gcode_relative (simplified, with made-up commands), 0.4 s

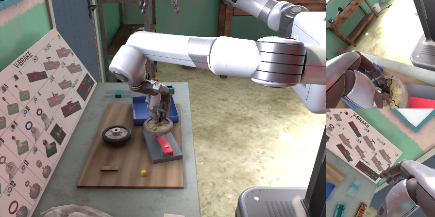R 575 -192 332, 0 0 -100, 100 0 0, 96, tips 17 -13 122, 29 106 123, 6 107 125, -18 107 121. L 569 148 97, -1 0 -100, 53 85 0, 17, tips 19 -30 123, 25 -62 124, 6 -64 124, -14 -43 56. Camera 522 952 581, 4 -87 -49, -100 -3 -1

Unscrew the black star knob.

T1 G91 G1 X0.1 Y0.2 Z0.0
T2 G91 G1 X0.9 Y-0.9 Z0.3 A0.1 B-0.3 C42.7 S2.1
